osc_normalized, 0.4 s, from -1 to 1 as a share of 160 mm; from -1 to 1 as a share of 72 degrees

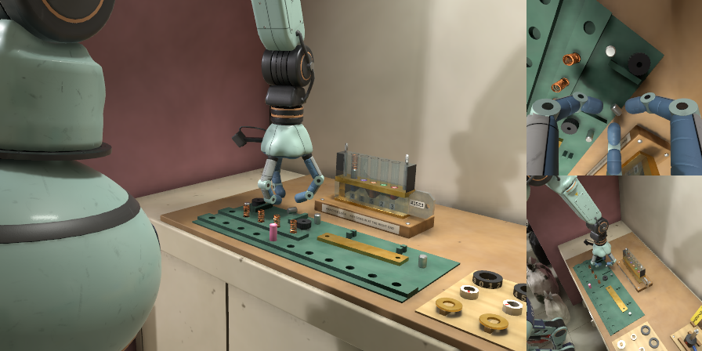R 455 100 28, -1 -1 -100, 100 7 -1, 33, tips 0 -24 133, 21 12 133, -21 12 133. Base. Camera -265 -565 341, 68 68 -26, 71 -70 1

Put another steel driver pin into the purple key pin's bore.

[0.006, -0.023, -0.001, 0.000, 0.000, 0.000, 0.54, 0.000, 0.000, 0.000, 0.000, 0.000, 0.000, 0.000, 0.000, 0.000, 0.000, 0.000, 0.000]
